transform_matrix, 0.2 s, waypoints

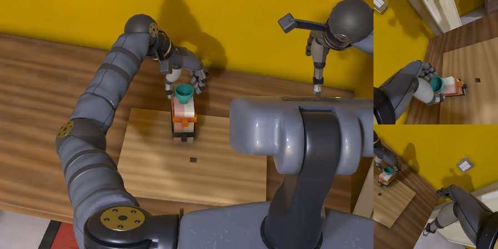R 555 -103 1166, 0 0 -100, 100 -1 0, 96, tips 15 -12 123, 21 106 124, 4 106 125, -13 107 122, -28 104 102. L 704 156 952, 1 1 -100, -42 91 1, 55, tips 15 -12 124, 21 -82 126, 4 -82 126, -12 -81 122, -28 -84 110. Base. Camera -407 141 1961, 70 0 -71, 4 -100 4
right matrix: 0.007 1.000 0.000 0.555 1.000 -0.007 -0.003 -0.103 -0.003 0.000 -1.000 1.166; gripper: 0.096; thumb: 0.015 -0.012 0.123; index: 0.021 0.106 0.124; middle: 0.004 0.106 0.125; ring: -0.013 0.107 0.122; little: -0.028 0.104 0.102
left matrix: -0.906 -0.422 0.010 0.704 -0.422 0.906 0.010 0.156 -0.013 0.005 -1.000 0.952; gripper: 0.055; thumb: 0.015 -0.012 0.124; index: 0.021 -0.082 0.126; middle: 0.004 -0.082 0.126; ring: -0.012 -0.081 0.122; little: -0.028 -0.084 0.110
base: 0.000 0.000 0.000

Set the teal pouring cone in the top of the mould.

left matrix: -0.906 -0.422 0.010 0.705 -0.422 0.906 0.010 0.157 -0.014 0.005 -1.000 0.961; gripper: 0.061; thumb: 0.015 -0.006 0.124; index: 0.021 -0.088 0.126; middle: 0.004 -0.088 0.126; ring: -0.012 -0.088 0.122; little: -0.028 -0.091 0.109
